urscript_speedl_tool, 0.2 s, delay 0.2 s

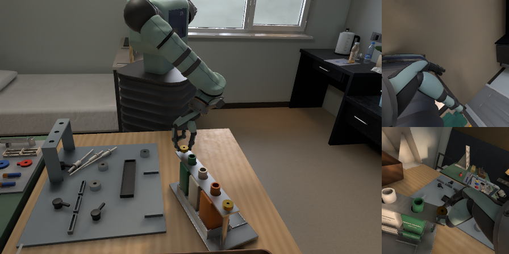R -1 439 686, 9 90 -42, -98 0 -22, 9, tips 13 24 104, 13 55 105, 6 37 53. L 114 658 1515, 53 10 -84, -17 -96 -22, 81, tips 13 10 103, 18 -89 104, 3 -90 105. Base. Camera 1469, 2 47 88, 100 -4 0

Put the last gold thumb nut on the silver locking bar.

speedl(in_tool([0.000, 0.000, 0.000, 0.00, 0.00, 0.00]), a=5) # right
rq_move(203) # right
set_thumb([0.000, -0.013, 0.000]) # right
set_index([0.000, 0.013, 0.000]) # right
set_middle([0.000, 0.000, 0.000]) # right
speedl(in_tool([0.000, 0.000, 0.000, 0.00, 0.00, 0.00]), a=5) # left
rq_move(0) # left
set_thumb([0.000, 0.000, 0.000]) # left
set_index([0.000, 0.000, 0.000]) # left
set_middle([0.000, 0.000, 0.000]) # left
set_base([0.000, 0.000, 0.00])
